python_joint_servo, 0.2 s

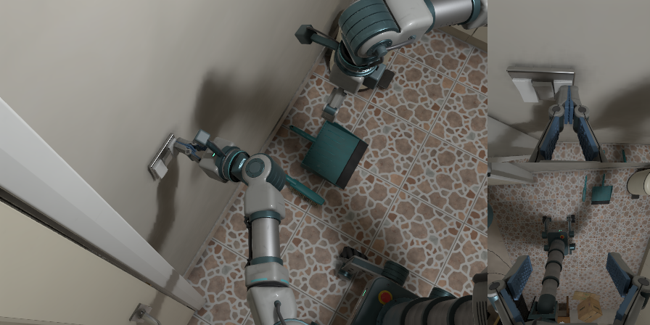R joints 124 29 -99 80 -63 103 -128, 499 -148 1395, 0 0 -100, 0 -100 0, 96. L joints 93 14 -103 73 -147 58 -96, 745 36 1212, 88 1 -48, 1 -100 0, 0. Torso joints 533. Camera 431 302 2285, 16 -26 -95, -86 -51 -1
right.servo_j([2.158, 0.506, -1.721, 1.401, -1.091, 1.790, -2.231])
right.gripper.move(0.096)
left.servo_j([1.624, 0.240, -1.790, 1.273, -2.559, 1.005, -1.670])
left.gripper.move(0.000)
torso.move(0.533)

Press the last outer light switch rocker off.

right.servo_j([2.155, 0.503, -1.722, 1.394, -1.092, 1.791, -2.235])
left.servo_j([1.623, 0.237, -1.790, 1.259, -2.560, 0.996, -1.674])
